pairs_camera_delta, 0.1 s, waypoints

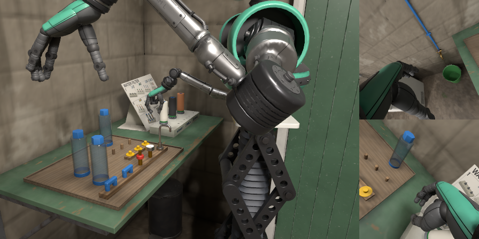R -126 -44 1427, -1 95 30, -99 -6 15, 26, tips 15 27 124, 24 67 125, 6 68 125, -10 40 66, -21 39 59. L -204 -87 534, -1 95 30, 100 3 -7, 96, tips 15 12 123, 21 -106 124, 4 -106 125, -13 -107 122, -28 -104 102. Base. Camera 542, 1 -95 -30

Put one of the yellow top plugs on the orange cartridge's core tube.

R: position x=-13 y=+36 z=-40 rotation rx=+0.0 ry=+0.8 rz=+0.2 grip=+1 thumb thumb_x=+0 thumb_y=+0 thumb_z=+0 index index_x=+0 index_y=+1 index_z=+0 middle middle_x=+0 middle_y=+1 middle_z=+0 ring ring_x=+0 ring_y=+0 ring_z=+0 little little_x=+0 little_y=+0 little_z=+0 | L: position x=+0 y=+0 z=+0 | base forward=+0 left=+0 turn_left=-0.1
